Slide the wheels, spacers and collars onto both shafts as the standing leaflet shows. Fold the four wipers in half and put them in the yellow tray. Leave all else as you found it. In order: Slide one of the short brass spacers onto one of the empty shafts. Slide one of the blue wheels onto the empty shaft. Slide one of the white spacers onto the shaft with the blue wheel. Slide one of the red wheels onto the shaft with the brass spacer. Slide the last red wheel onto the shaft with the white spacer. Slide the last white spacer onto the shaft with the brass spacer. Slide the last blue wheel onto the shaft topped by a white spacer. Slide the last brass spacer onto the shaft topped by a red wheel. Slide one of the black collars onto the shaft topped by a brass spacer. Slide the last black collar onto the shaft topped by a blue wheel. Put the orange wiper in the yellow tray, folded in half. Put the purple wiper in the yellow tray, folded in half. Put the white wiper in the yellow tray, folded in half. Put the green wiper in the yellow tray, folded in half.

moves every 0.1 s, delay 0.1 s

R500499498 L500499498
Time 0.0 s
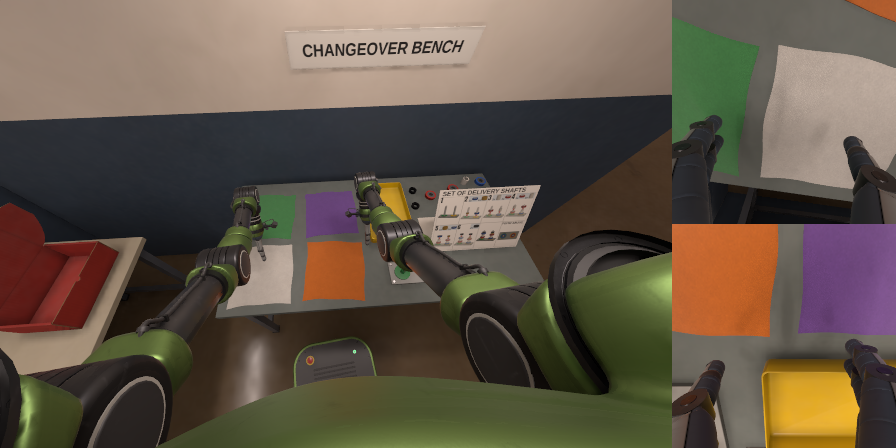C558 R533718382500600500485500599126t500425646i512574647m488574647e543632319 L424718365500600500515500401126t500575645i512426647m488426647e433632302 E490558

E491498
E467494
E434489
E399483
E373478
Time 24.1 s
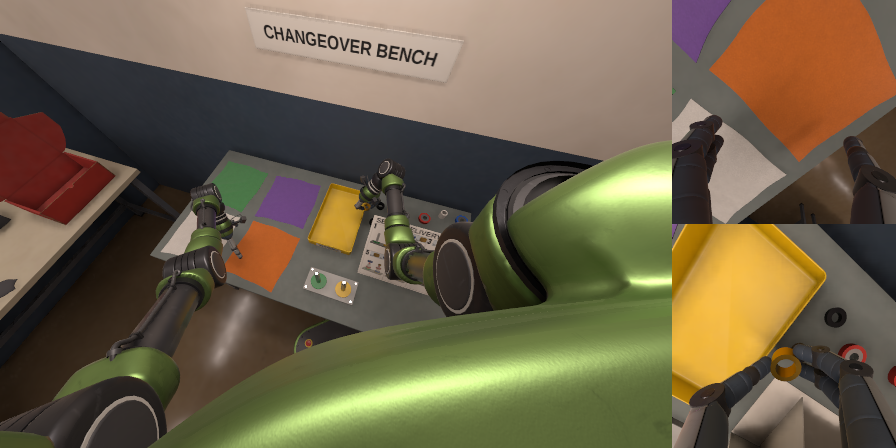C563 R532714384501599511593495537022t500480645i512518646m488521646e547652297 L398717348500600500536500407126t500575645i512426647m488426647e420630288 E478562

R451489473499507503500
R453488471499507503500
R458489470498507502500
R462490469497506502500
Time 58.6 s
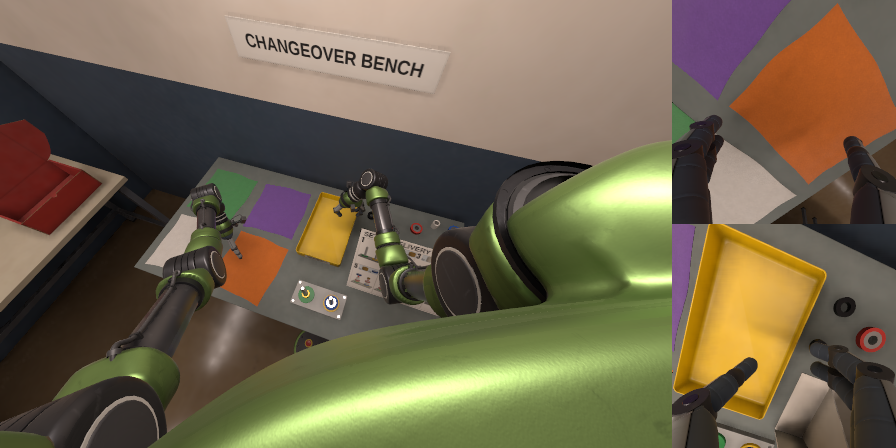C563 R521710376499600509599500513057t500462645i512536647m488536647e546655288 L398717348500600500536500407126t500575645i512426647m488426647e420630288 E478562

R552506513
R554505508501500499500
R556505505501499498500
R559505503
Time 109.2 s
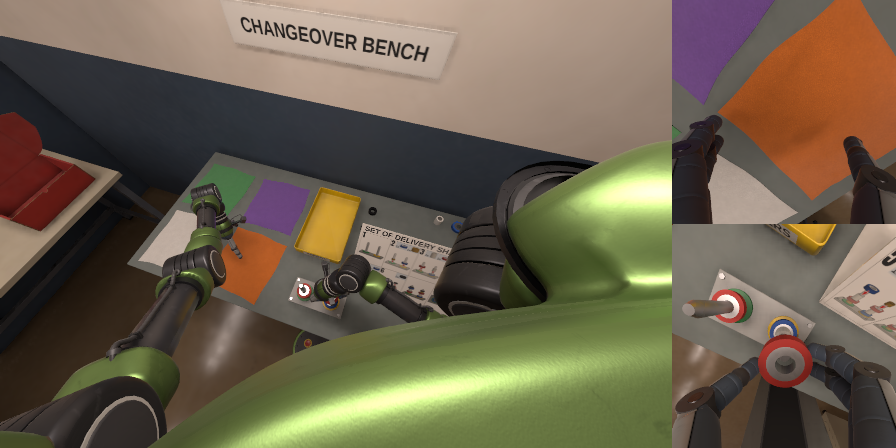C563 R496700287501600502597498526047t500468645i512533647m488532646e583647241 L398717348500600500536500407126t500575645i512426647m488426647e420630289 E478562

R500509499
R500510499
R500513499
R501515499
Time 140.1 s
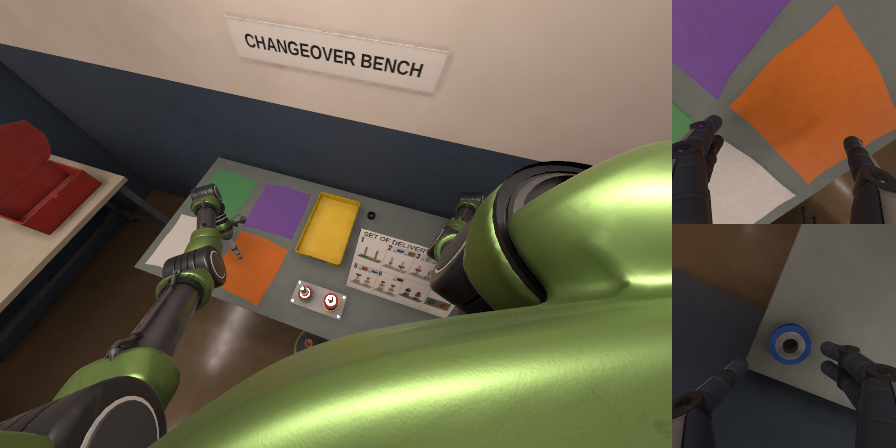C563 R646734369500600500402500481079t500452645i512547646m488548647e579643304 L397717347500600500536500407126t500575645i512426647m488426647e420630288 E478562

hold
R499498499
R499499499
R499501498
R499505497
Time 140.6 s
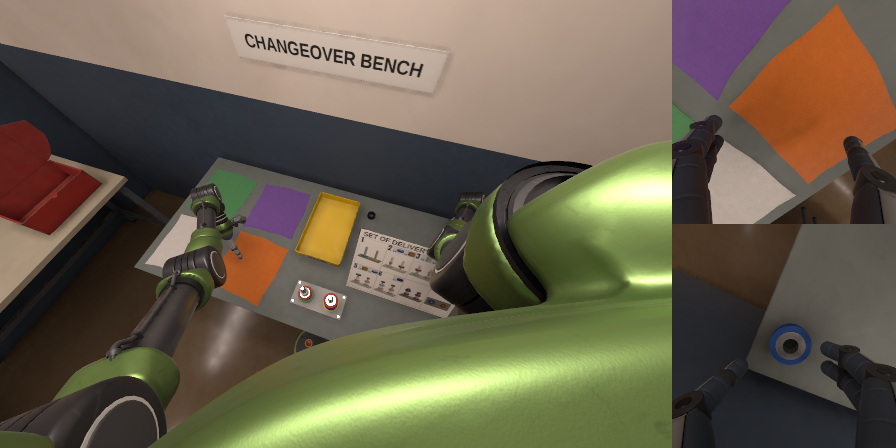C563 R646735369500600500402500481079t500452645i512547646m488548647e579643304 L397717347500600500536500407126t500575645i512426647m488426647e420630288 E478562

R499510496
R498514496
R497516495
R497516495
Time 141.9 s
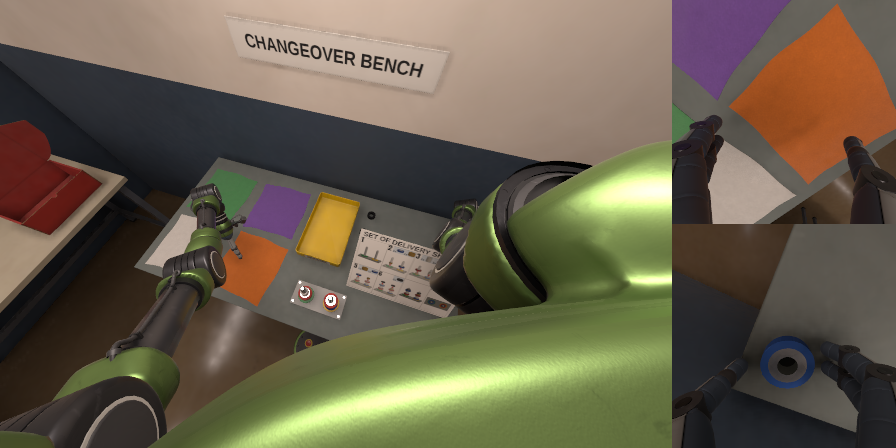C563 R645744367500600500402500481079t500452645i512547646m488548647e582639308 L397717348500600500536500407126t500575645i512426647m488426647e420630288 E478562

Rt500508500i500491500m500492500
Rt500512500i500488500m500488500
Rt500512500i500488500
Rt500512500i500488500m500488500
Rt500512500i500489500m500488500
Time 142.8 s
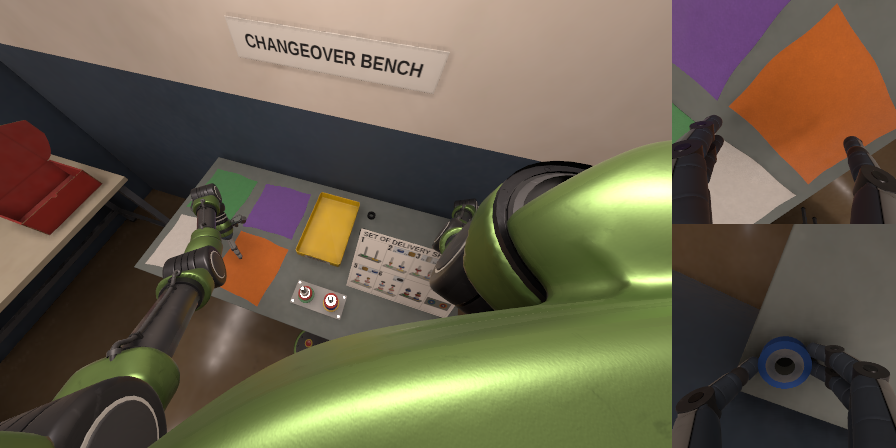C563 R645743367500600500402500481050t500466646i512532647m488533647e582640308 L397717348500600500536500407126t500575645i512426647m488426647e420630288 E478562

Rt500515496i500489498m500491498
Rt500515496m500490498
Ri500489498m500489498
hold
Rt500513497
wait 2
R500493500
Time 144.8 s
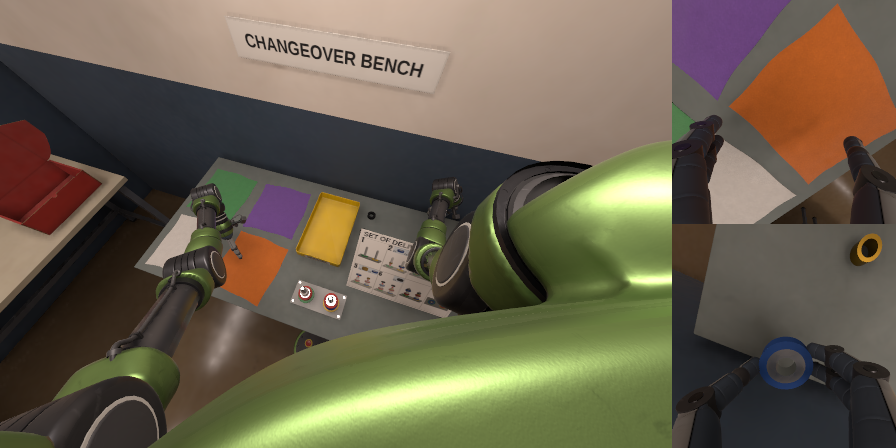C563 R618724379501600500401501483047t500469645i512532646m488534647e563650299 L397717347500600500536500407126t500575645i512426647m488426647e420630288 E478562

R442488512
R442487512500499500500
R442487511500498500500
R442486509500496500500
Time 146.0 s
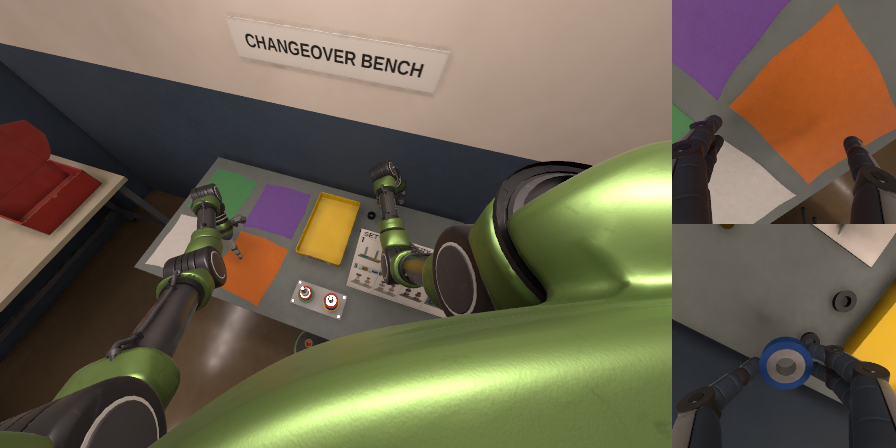C563 R557712388501600500404501471047t500469645i512532646m488534647e544652296 L398717347500600500536500407126t500575645i512426647m488426647e420630288 E478562

R441490493500494500500
R441492490500493501500
R442493488500491501500
R443494483500489501500
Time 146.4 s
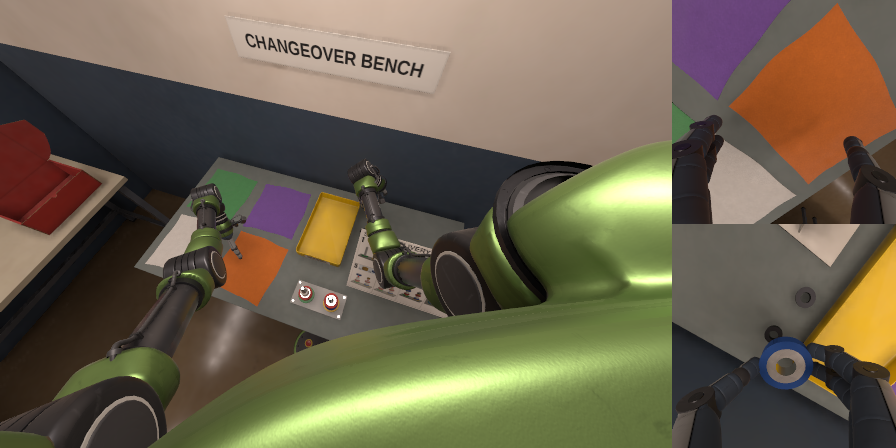C563 R537709386501600500407501464047t500469645i512532646m488534647e539653295 L398717347500600500536500407126t500575645i512426647m488426647e420630288 E478562

R445495478500487500500
R447496471499487500500
R449496467499487500500
R452497464499488501500
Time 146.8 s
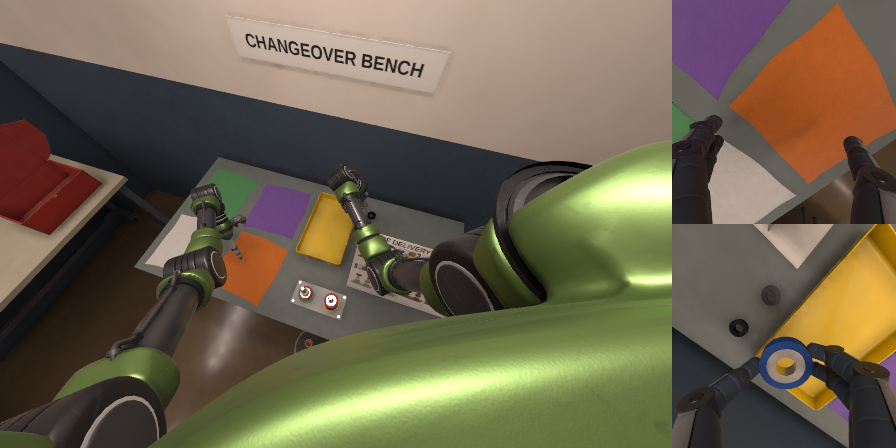C563 R518707379501600500413501451047t500469645i512532646m488534647e536654290 L398717347500600500536500407126t500575645i512426647m488426647e420631288 E478562

R454497461500488501500
R457498459500488501500
R459498456500488501500
R461498454500488500500
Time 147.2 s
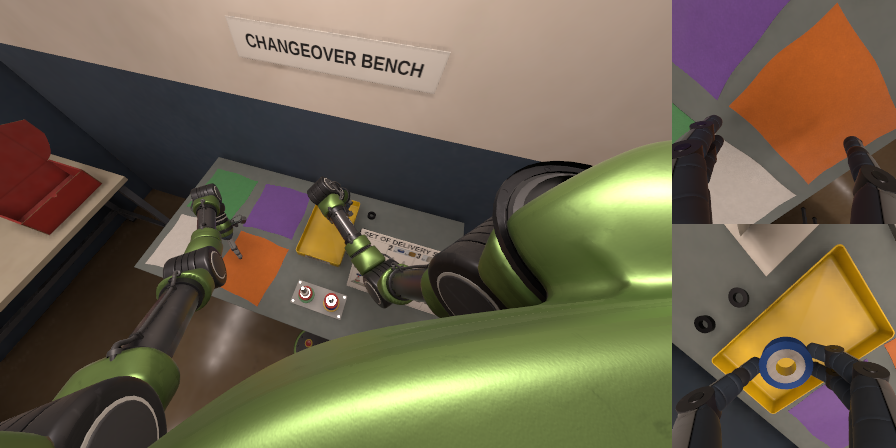C563 R502707367501600501421501439047t500469645i512532646m488534647e535655282 L398717347500600500536500407126t500575645i512426647m488426647e420630288 E478562

R464498452499488500500
R467497450499487500500
R471498447499486501500
R476497445499484501500
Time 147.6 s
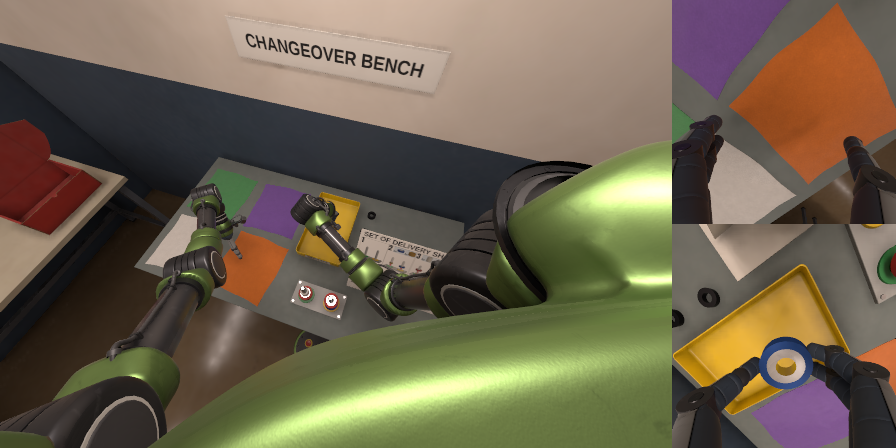C563 R489706351501600501430501428047t500469645i512532646m488534647e537657275 L398717348500600500536500407126t500575645i512426647m488426647e420630288 E478562

R480498443499482501500
R482498442499481500500
R483498442499480500500
R484498442499481500500
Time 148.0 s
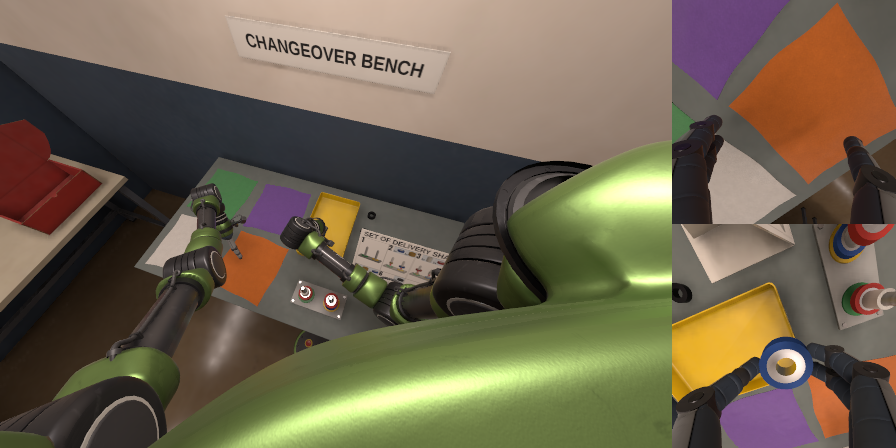C563 R481705332501600500447501415047t500469645i512532646m488534647e544657268 L398717348500600500536500407126t500575645i512426647m488426647e420630289 E478562

R484498442498481501500
R485499441498482501500
R485500443498483500500
R486503448499488500500
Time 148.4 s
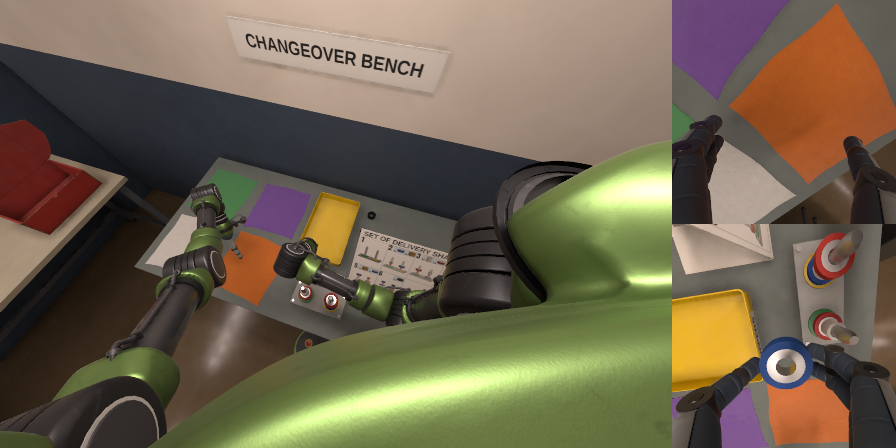C563 R475705313501600500467500406047t500469645i512532646m488534647e550658265 L398717348500600500536500407126t500575645i512426647m488426647e420630289 E478562

R488506456
R491508466
R493507476
R496504486
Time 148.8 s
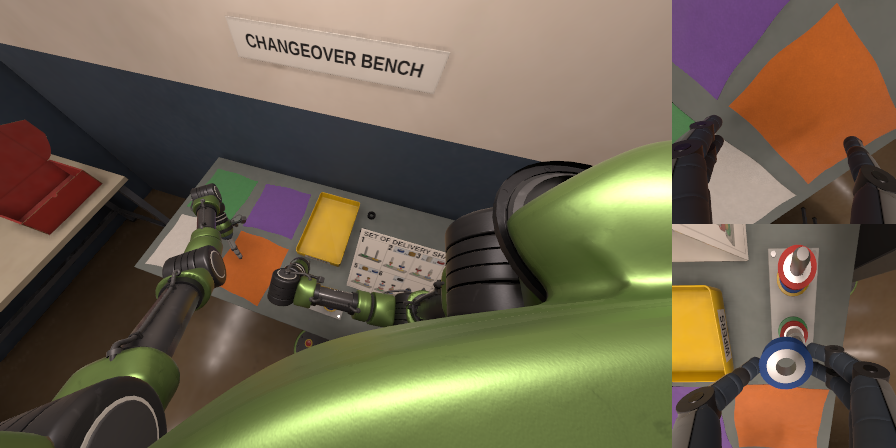C563 R471707299501600500474500403047t500469645i512532646m488534647e550658265 L398717348500600500536500407126t500575645i512426647m488426647e420630289 E478562

R498501493
hold
hold
hold
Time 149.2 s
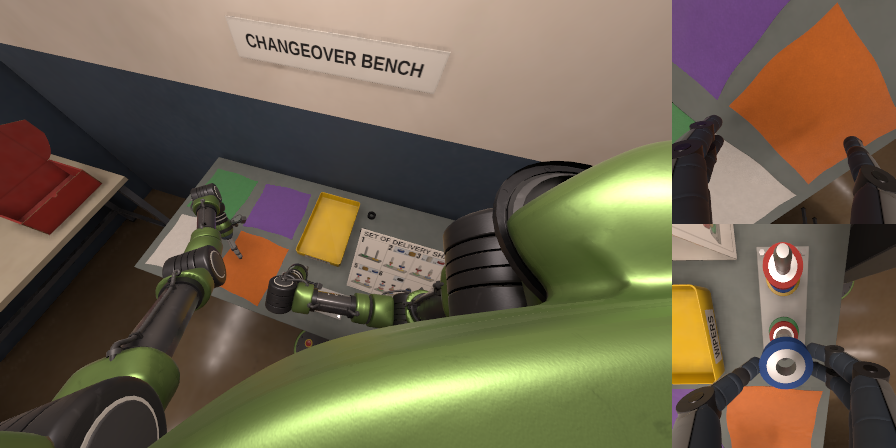C563 R470708296501600499474499403047t500469645i512532646m488534647e550658265 L398717348500600500536500407126t500575645i512426647m488426647e420630289 E478562

R502501499499500500500
R502502500
R502503500
R501504499
R501505499
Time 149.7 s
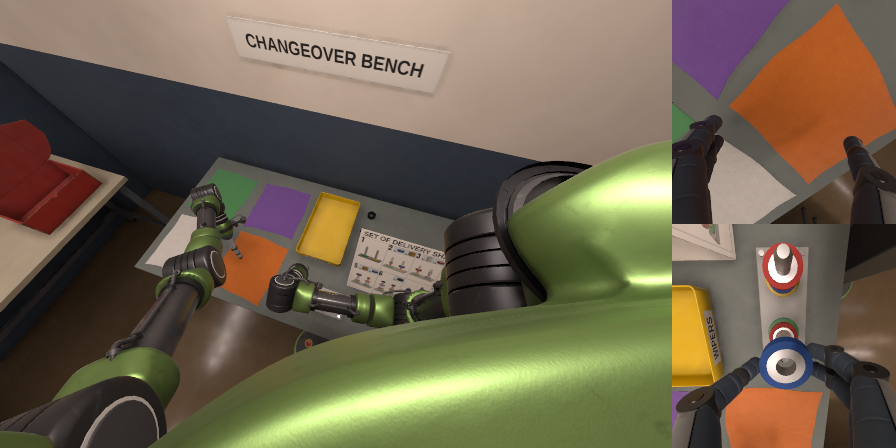C563 R471709297501600498474498403047t500469645i512532646m488534647e550658265 L398717348500600500536500407126t500575645i512426647m488426647e420630289 E478562

R501506499
R501507499
R501508499
R501509499
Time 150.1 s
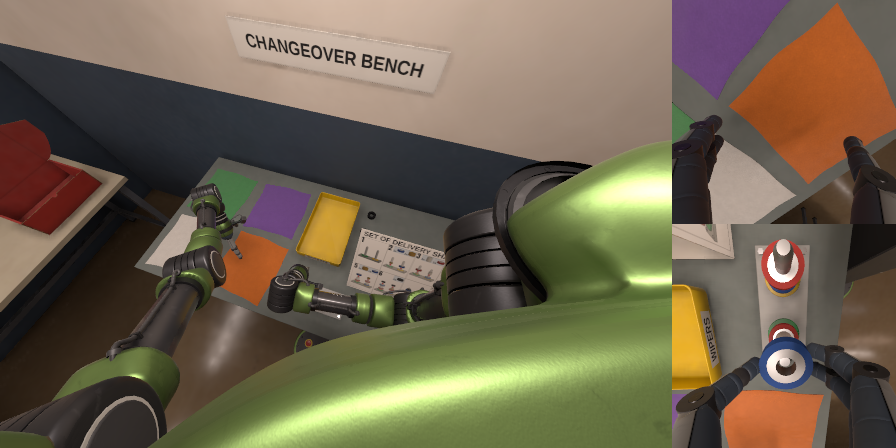C563 R471711297501600498474498403047t500469645i512532646m488534647e550658265 L398717348500600500536500407126t500575645i512426647m488426647e420630289 E478562

R501510499
R501513499
R501515499
R501516499
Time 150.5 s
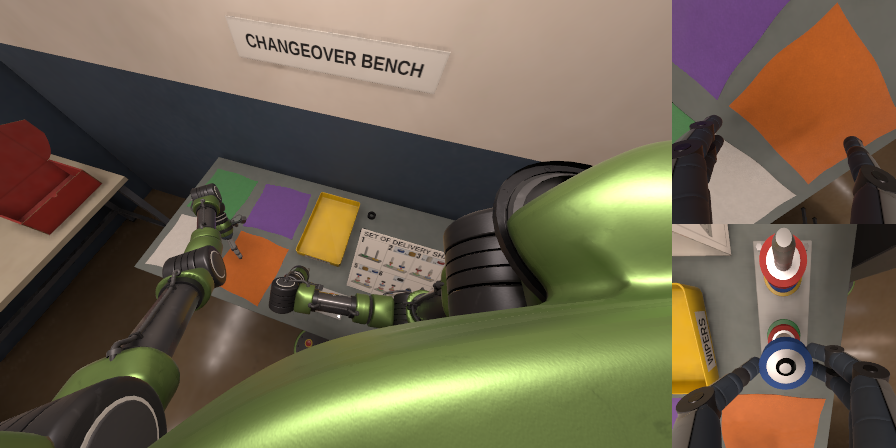C563 R471715297501600498474498403047t500468645i512532646m488534647e551658265 L398717348500600500536500407126t500575645i512426647m488426647e420630289 E478562

R501516499
R501514499
R501511499
R501508499
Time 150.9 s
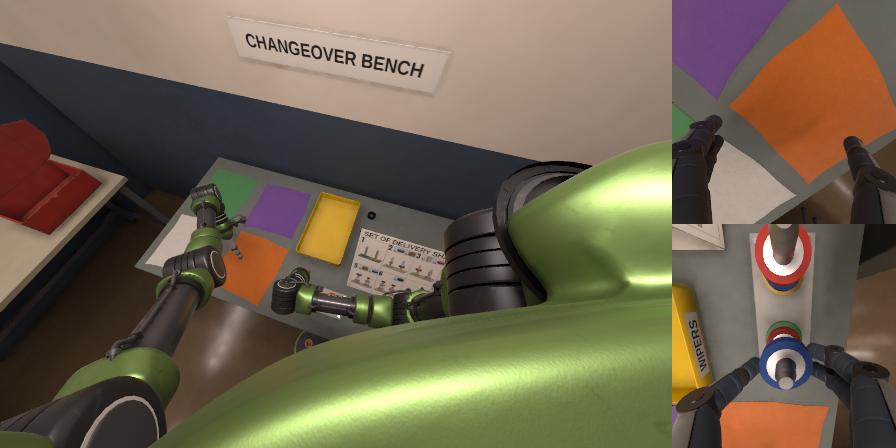C563 R471721297501600498474498403047t500468645i512532646m488534647e550658265 L398717348500600500536500407126t500575645i512426647m488426647e420630289 E478562

R501505499
hold
Rt500512498i500488497
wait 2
R501501499t500506499i500494499m500494499
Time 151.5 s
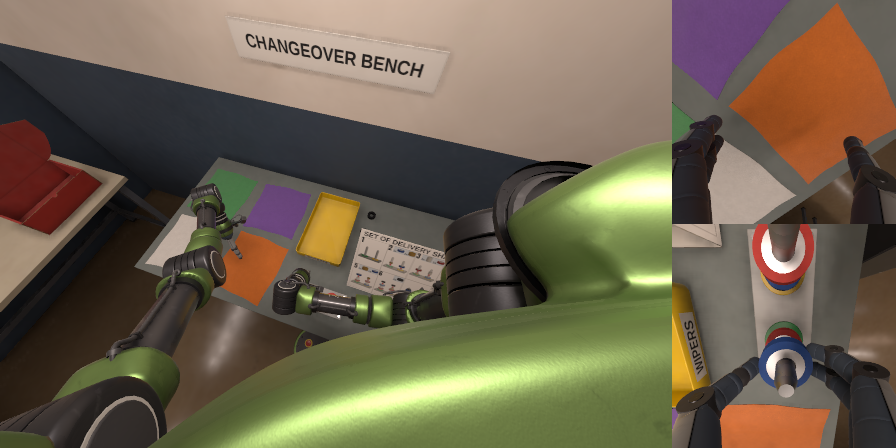C563 R470722297501600498474498403047t500468645i512532646m488533646e550658265 L398717348500600500536500407126t500575645i512426647m488426647e420630289 E478562

Rt500501500i500501500m500501500
Rt500499500i500502500m500502500
Rt500498500i500503500m500503500
Rt500497500i500504500m500504500
Rt500491500i500508500m500508500
Rt500488500i500511500m500509500
hold
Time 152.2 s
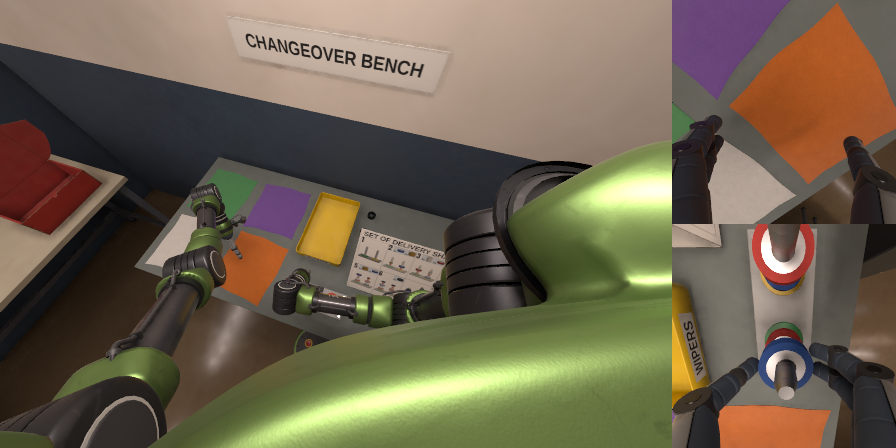C563 R471722297501600498474498403060t500462645i512538646m488540647e550658265 L398717348500600500536500407126t500575645i512426647m488426647e420630289 E478562

hold
Ri500502500
R501497499
R501493499
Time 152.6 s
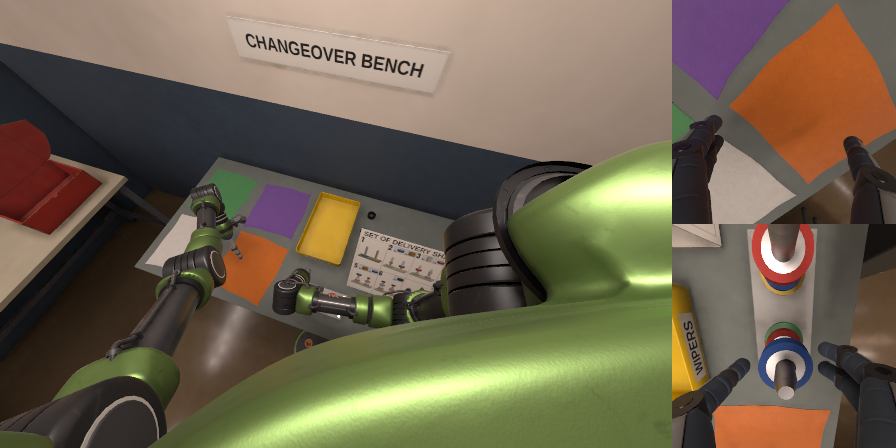C563 R471722297501600498474498403074t500454645i512545646m488545646e550658265 L398717348500600500536500407126t500575645i512426647m488426647e420630289 E478562

R501486499
R500478499
R500472499t500505500i500495500m500495500
R500469499
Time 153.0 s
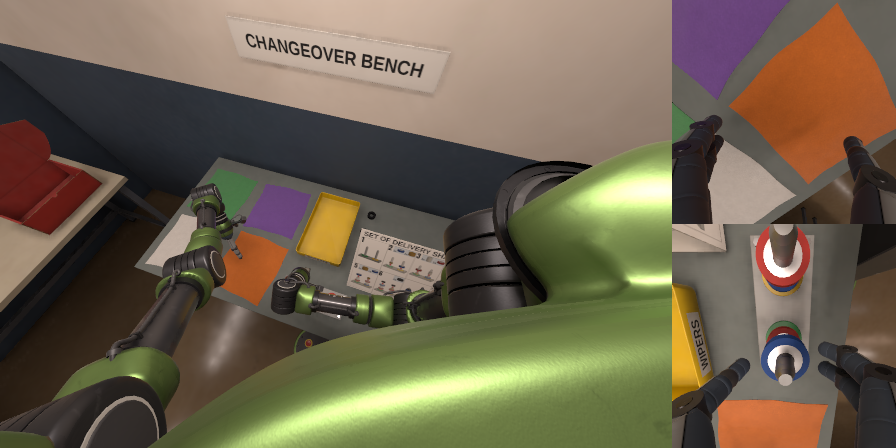C563 R471716296501600498474498403073t500454645i512544646m488544646e550658265 L398717348500600500536500407126t500575645i512426647m488426647e420630289 E478562

R501471499t500505500i500495500m500495500
R501476499t500505500i500495500m500495500
R501483499t500503500i500498500m500498500
Rt500507500i500495500m500495500
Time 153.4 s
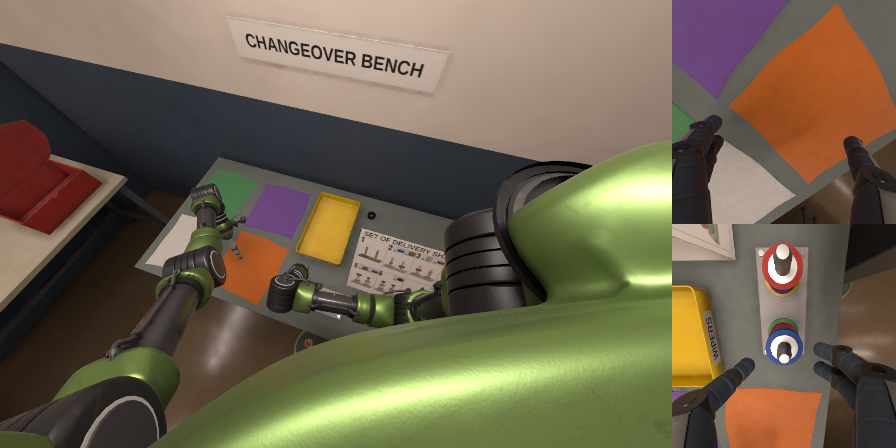C563 R471707296501600498474498403061t500461645i512539646m488539646e550658265 L398717348500600500536500407126t500575645i512426647m488426647e420630289 E478562

Rt500502500i500498500m500498500
Rt500507499i500494499m500494499
Rt500499500i500499500m500499500
hold
Ri500502501m500502501
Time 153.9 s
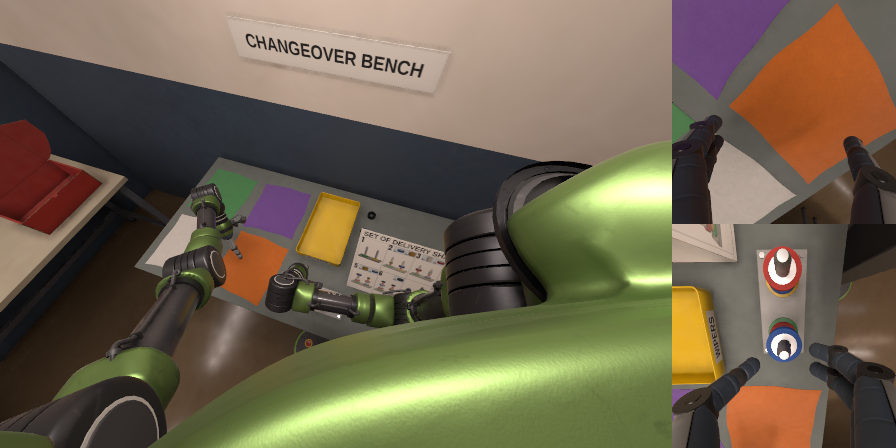C563 R471706296501600498474498403052t500465645i512535646m488535646e550658265 L398717348500600500536500407126t500575645i512426647m488426647e420630289 E478562

B498509500
Rm500501500 B495523500
B492537500
B491541500
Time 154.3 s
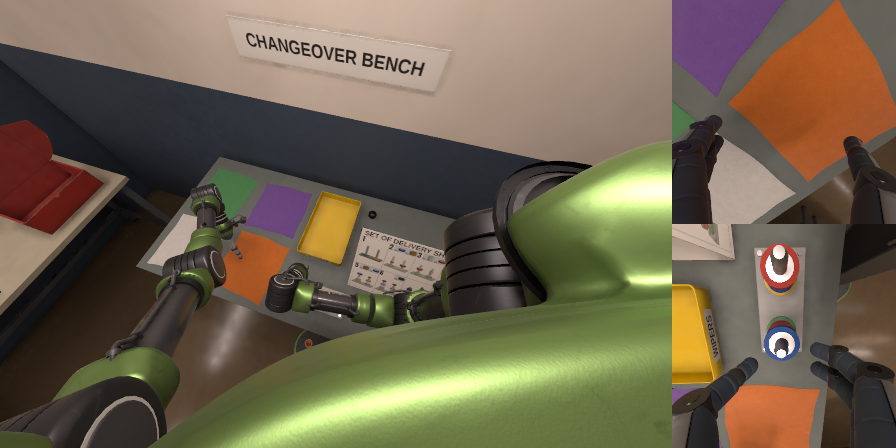C563 R469707295500600498474498403056t500463645i512537647m488536647e545657262 L396717347499600499536500407126t500575645i512426647m488426647e415630285 E478562

B492538501
B495526501
R505500503 L505498502
hold
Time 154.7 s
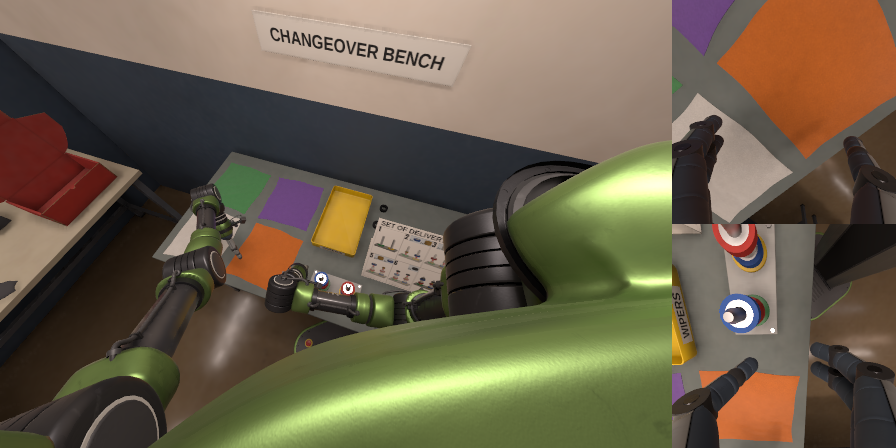C562 R472706298502600499474499403056t500463645i512537647m488536647e554658268 L399717349501600500536500407126t500575645i512426647m488426647e424630291 E478562

hold
hold
hold
hold
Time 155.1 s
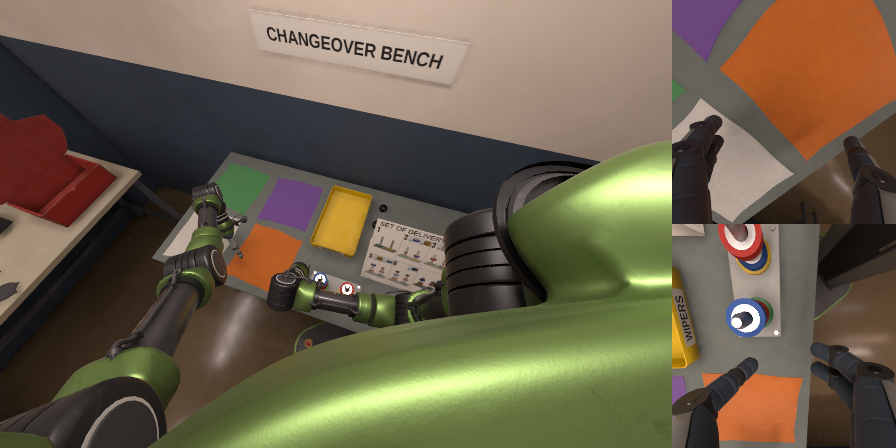C563 R470707296501600498474498403056t500463645i512537647m488536647e547657264 L397717347499600499536500407126t500575645i512426647m488426647e418630287 E478562

hold
hold
hold
hold
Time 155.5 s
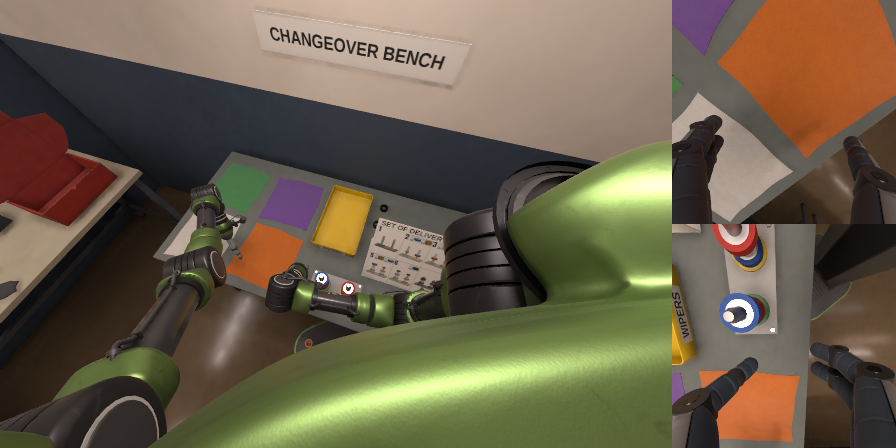C562 R471706297502600498474499403056t500463645i512537647m488536647e552658266 L398717348500600500536500407126t500575645i512426647m488426647e422630290 E478562

hold
hold
L500499498
hold
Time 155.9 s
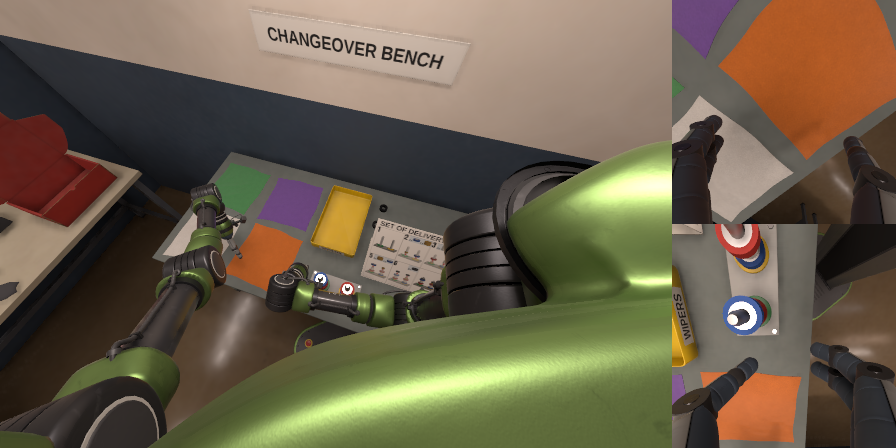C563 R470707296501600498474498403056t500463645i512537647m488536647e550658265 L397717348500600500536500407126t500575645i512426647m488426647e420630288 E478562

hold
hold
hold
R505499509500504500500
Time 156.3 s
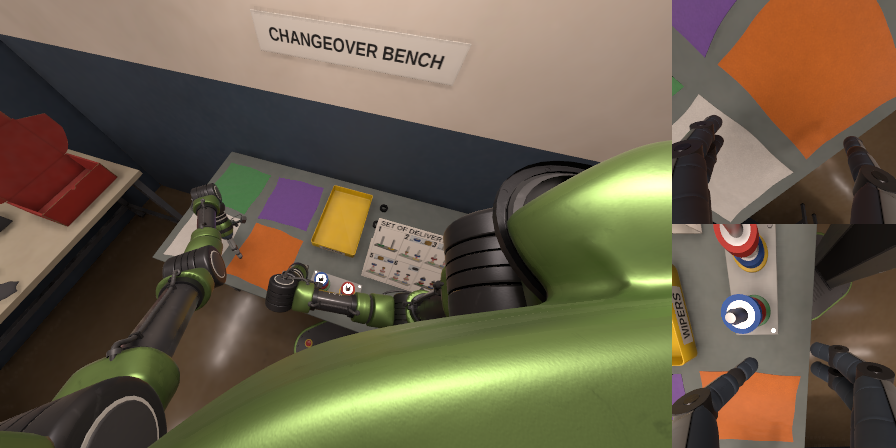C563 R471706297501600498474498403056t500463645i512537647m488536647e550658265 L398717348500600500536500407126t500575645i512426647m488426647e421630289 E478562

R508498519501508500500
R513497533501514501500
R516496543501518501500
R520496549501520501500
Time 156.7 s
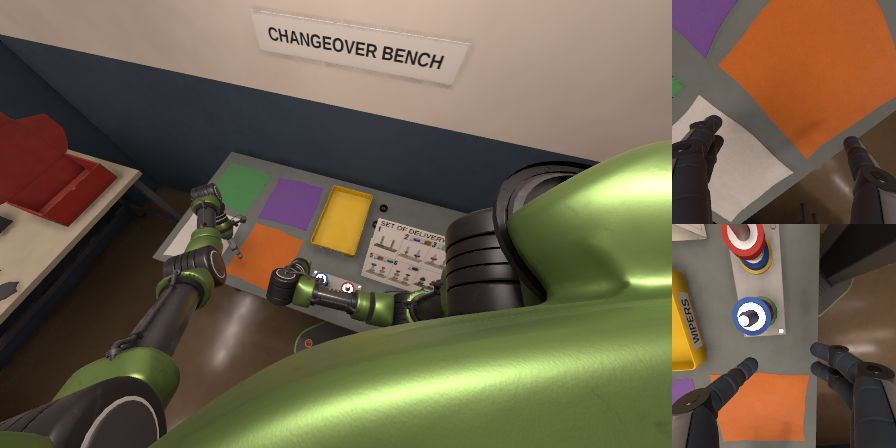C563 R473706304501600498465499407056t500463645i512537647m488536647e549658265 L398717348500600500536500407126t500575645i512426647m488426647e420630289 E478562

R521496551502521501500
R523497550502522501500
R523497549502522501500
R523497548502522501500
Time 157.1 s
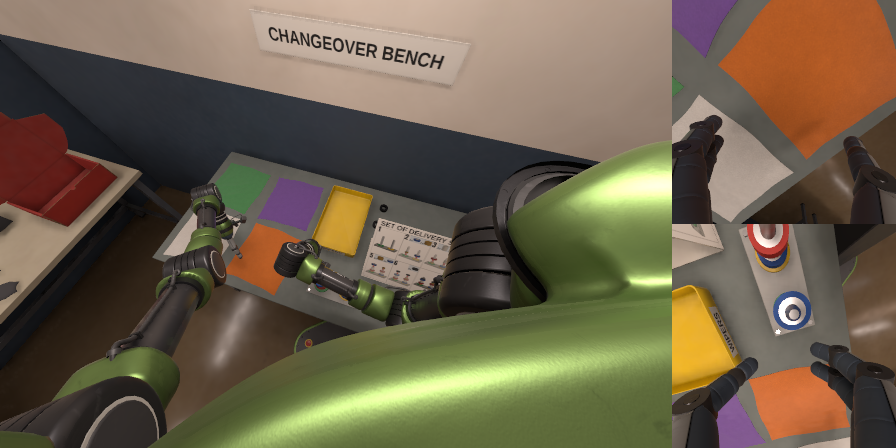C563 R480705321499600499443499418056t500463645i512537647m488536647e546658266 L398717348500600500536500407126t500575645i512426647m488426647e420630289 E478562

R523498546502522500500
R524498545503522500500
R524498544503522500500
R524498543502522501500
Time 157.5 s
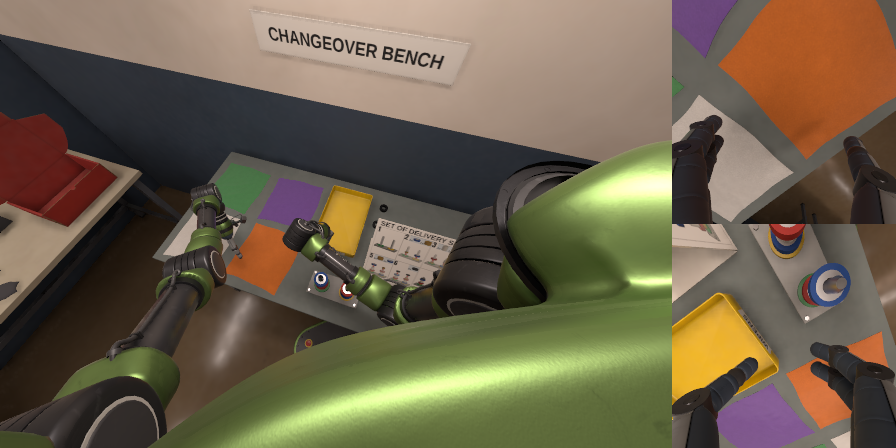C563 R488704337498600501424499436056t500463645i512537647m488536647e542657270 L398717348500600500536500407126t500575645i512426647m488426647e420630289 E478562

R524499541502522501500
R525499539502521501500
R525500538502521501500
R525499539502522501500
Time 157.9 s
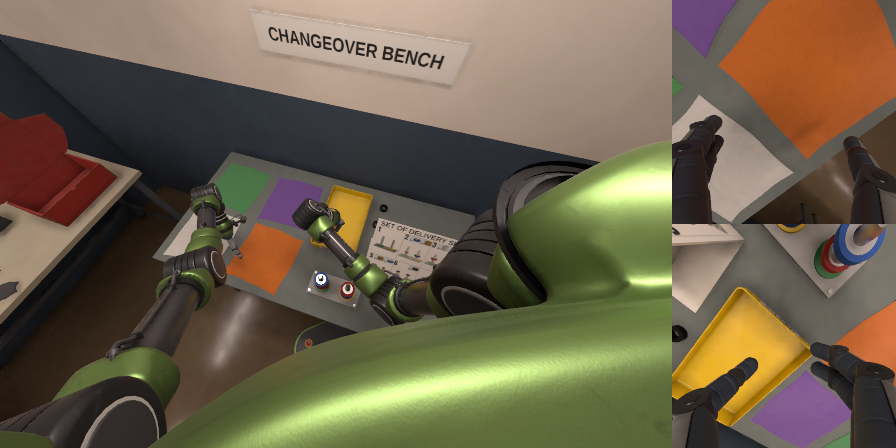C563 R496704349497600503411499454056t500463645i512537647m488536647e539657275 L398717348500600500536500407126t500575645i512426647m488426647e420630288 E478562

R526500539502522501500
R527501539502522501500
R528502539502521502500
R529502539503521502500
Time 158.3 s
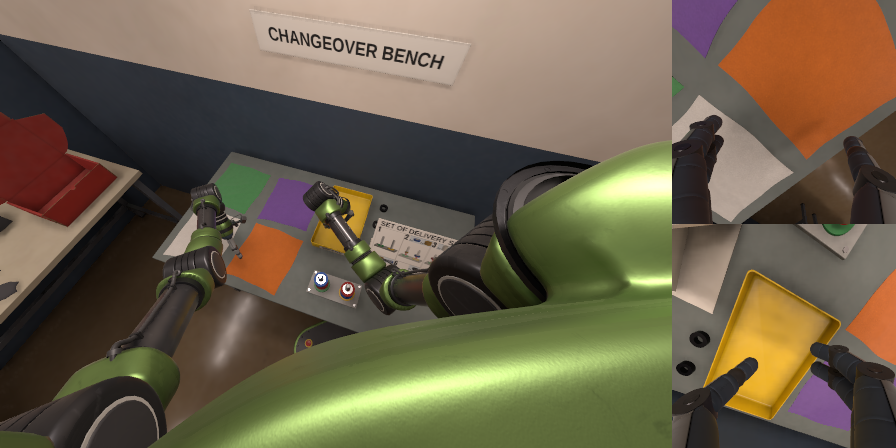C563 R506705364497600506402498481056t500463645i512537647m488536647e536655285 L398717348500600500536500407126t500575645i512426647m488426647e420630288 E478562

R530503538503522502500
R531504537502522501500
R531504536502522502500
R532504534502522502500
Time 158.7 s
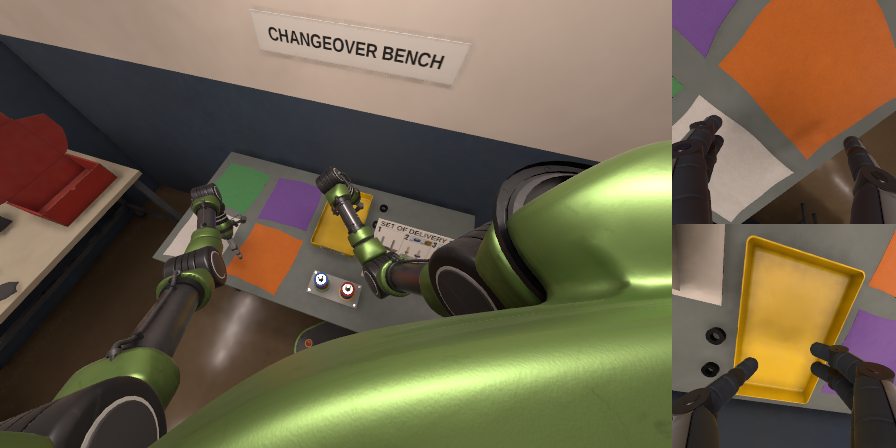C563 R516706377497599510400496507056t500463645i512537647m488536647e535652295 L398717348500600500536500407126t500575645i512426647m488426647e420630288 E478562

R532505532502522502500
R533505528502522501500
R533506525502521501500
R533505521503521502500
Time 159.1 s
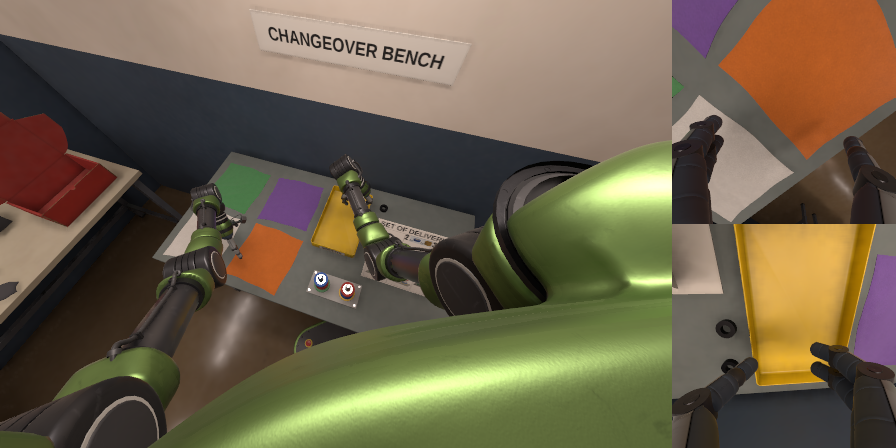C563 R527708388497599512405494532056t500463645i512537647m488536647e536649304 L398717347500600500536500407126t500575645i512426647m488426647e420631288 E478562

R533505517503521502500
R533505511502522502500
R532506507502522502500
R533506503501522502500
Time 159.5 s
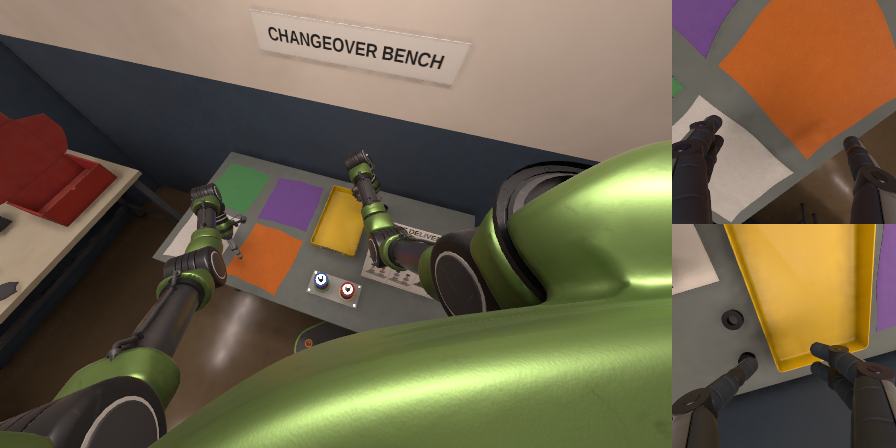C563 R538710394499599515417490554056t500463645i512537647m488536647e540646310 L398717347500600500536500407126t500575645i512426647m488426647e420631288 E478562

R535506500501522502500
R538506498501522502500
R540507496501521502500
R542507496501521502500
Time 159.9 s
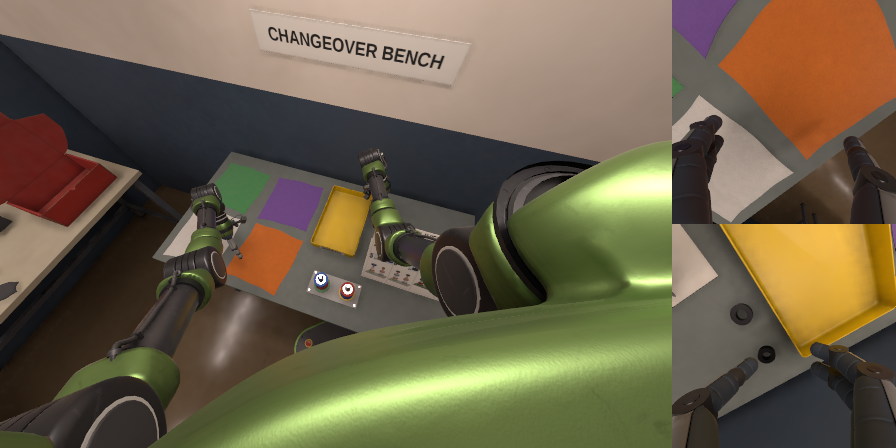C563 R550713394500599517434488574056t500463645i512537647m488536647e545646311 L398717347500600500536500407126t500575645i512426647m488426647e420631288 E478562

R544508495501521502500
R546508494501522502500
R546508494501522502500
R546509493501522502500
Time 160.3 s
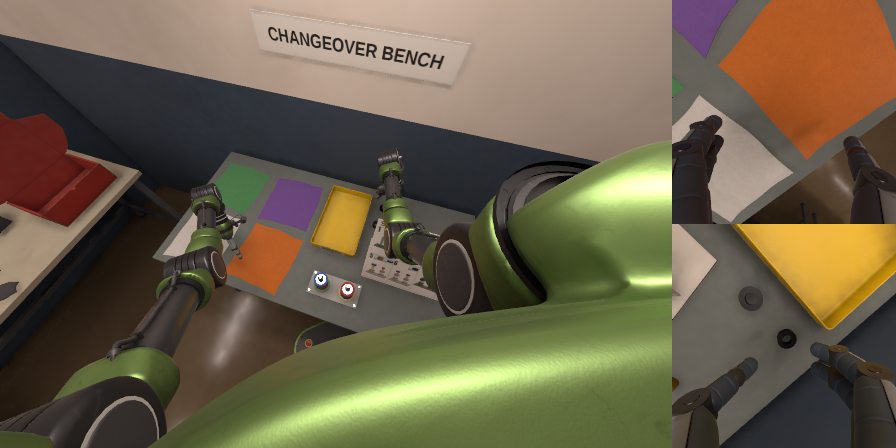C563 R565716392502598518454485588056t500463645i512537647m488536647e551645312 L398717347500600500536500407126t500575645i512426647m488426647e420631288 E478562

R545509492501522501500
R544509491501522501500
R543509491501522502500
R541510489500521502500
